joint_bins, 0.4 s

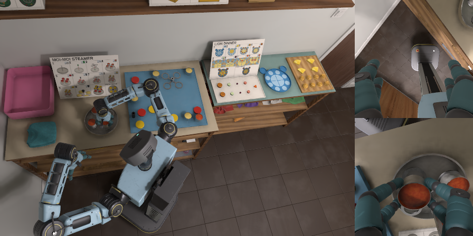R joints 98 41 -103 103 94 -81 28, 465 -147 101, 0 -1 -100, 84 54 -1, 33, tips 19 -24 130, 19 25 131, -19 26 131, -19 -25 131. L joints 144 53 -104 119 -48 101 -24, 328 179 348, 0 0 -100, 0 -100 0, 112, tips 19 66 131, 19 -66 131, -19 -66 131, -19 66 131. Torso joints 657. Base. Camera -116 271 1607, 13 -43 -89, -83 -54 14

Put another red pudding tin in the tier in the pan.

124 128 127 127 124 131 128 42 128 127 129 128 128 128 128 128 128 128 128 128 128 128 128 128 128 128 128 255 128 128 128 128 128 128 128 128 128 128 128 128 128 128 128 128
